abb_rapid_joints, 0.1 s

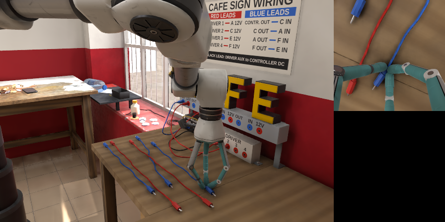R joints 96 61 -124 111 80 -61 57, 510 -348 12, 0 0 -100, 100 -10 0, 3, tips 0 -12 199, 2 2 199, -8 5 198. Torso joints 392. Base. Camera 54 -809 433, 54 78 -30, 82 -57 0
MoveAbsJ [95.6,61.1,-123.8,110.8,80.4,-61.3,57.3], vmax, fine, tool0;
g_MoveTo 2.6;
Set_thumb [0.0,-11.7,199.0];
Set_index [1.5,1.6,199.4];
Set_middle [-7.8,4.9,197.9];
Set_torso [391.5];
Set_base [0.0,0.0,0.0];

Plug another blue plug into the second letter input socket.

MoveAbsJ [95.5,61.0,-123.8,110.7,80.3,-61.2,57.4], vmax, fine, tool0;
g_MoveTo 19.1;
Set_thumb [0.0,8.3,191.5];
Set_index [-22.0,-12.5,186.0];
Set_middle [13.7,-8.0,188.1];
